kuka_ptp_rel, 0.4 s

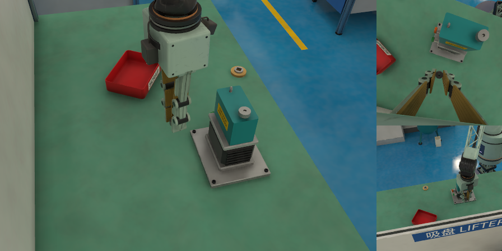R joints -43 43 101 0 37 -43, 605 537 145, -1 -1 -100, -100 7 1, 24. Torso joints 166. Base. Camera 102 818 732, 58 -36 -73, -50 -87 3

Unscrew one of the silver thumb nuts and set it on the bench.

PTP_REL {A1 -0.32, A2 4.68, A3 -0.45, A4 0.26, A5 -4.03, A6 30.21}
GRIP(18.4)
